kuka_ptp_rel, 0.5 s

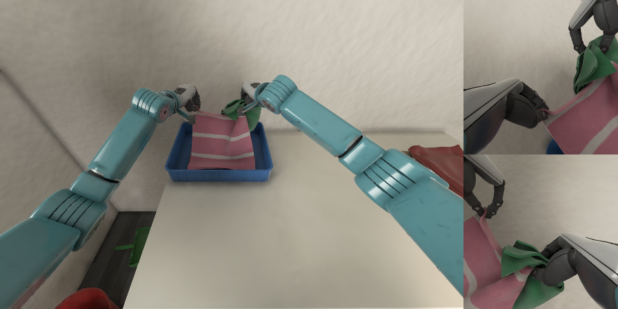R joints 82 14 -59 70 24 -52 41, 750 -50 231, 48 12 -87, 84 21 50, 7, tips 15 36 124, 20 59 126, 3 57 126. L joints 64 15 -32 79 19 -51 19, 749 129 224, 55 -13 -82, -80 20 -57, 0, tips 13 -45 122, 22 -55 125, 5 -53 124. Torso joints 259. Base. Head 0 42. Camera 171 0 520, 74 0 -67, 0 -100 0

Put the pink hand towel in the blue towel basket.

R: PTP_REL {A1 0.27, A2 -4.38, A3 -0.43, A4 -12.50, A5 0.59, A6 8.37, A7 -3.23}
R: GRIP(0.0)
L: PTP_REL {A1 1.57, A2 -2.51, A3 -0.83, A4 -11.24, A5 0.65, A6 9.06, A7 -2.82}
L: GRIP(0.6)
